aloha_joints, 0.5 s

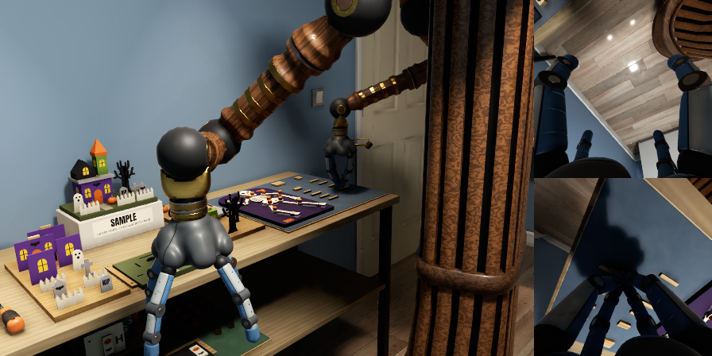R joints 92 75 -121 112 63 -69 -32, 455 -513 51, 0 1 -100, 47 88 1, 2, tips 0 -11 180, 12 0 181, 0 12 181, -11 0 181. L joints -3 51 105 127 -50 -102 -35, 217 618 127, 0 0 -100, 0 -100 0, 195, tips 0 110 179, 110 0 179, 0 -110 179, -110 0 179. Torso joints 481. Base. Camera -286 1164 559, 52 -81 -26, -85 -53 -4
[-0.044, 0.897, 1.839, 2.210, -0.879, -1.779, -0.614, 1.00, 0.000, 0.110, 0.179, 0.110, 0.000, 0.179, 0.000, -0.110, 0.179, -0.110, 0.000, 0.179, 1.598, 1.307, -2.105, 1.950, 1.101, -1.196, -0.564, 0.01, 0.000, -0.011, 0.180, 0.012, 0.000, 0.181, 0.000, 0.012, 0.181, -0.011, 0.000, 0.181, 0.481, 0.000, 0.000, 0.000]

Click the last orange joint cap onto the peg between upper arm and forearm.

[-0.044, 0.897, 1.839, 2.210, -0.879, -1.779, -0.614, 1.00, 0.000, 0.110, 0.179, 0.110, 0.000, 0.179, 0.000, -0.110, 0.179, -0.110, 0.000, 0.179, 1.593, 1.291, -2.119, 1.928, 1.089, -1.182, -0.579, 0.00, 0.000, -0.005, 0.177, 0.003, 0.000, 0.176, 0.000, 0.003, 0.176, -0.001, 0.000, 0.176, 0.481, 0.000, 0.000, 0.000]
